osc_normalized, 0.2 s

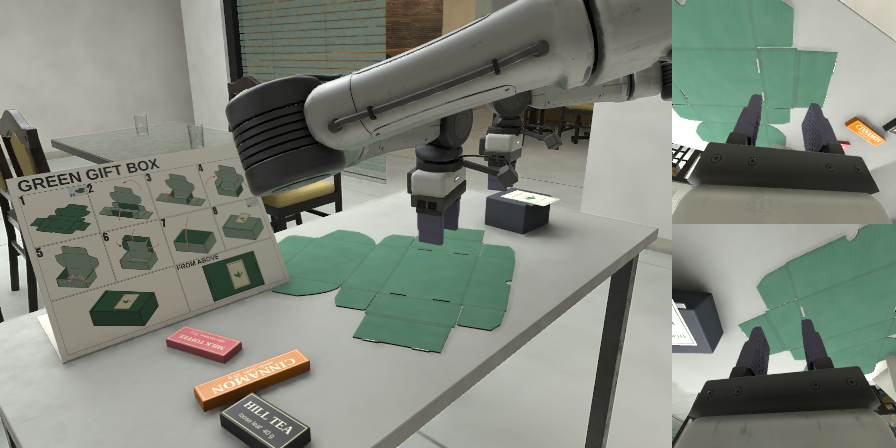R 574 -92 159, -5 6 -100, -51 86 8, 42. L 403 204 167, 4 -6 -100, -49 87 -7, 52. Base. Camera -226 707 458, 84 -43 -33, -46 -89 -3

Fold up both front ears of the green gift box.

[0.067, -0.070, -0.196, 0.022, 0.008, 0.143, 0.11, -0.140, -0.145, -0.195, -0.019, -0.009, 0.153, 0.10, 0.000, 0.000, 0.000]
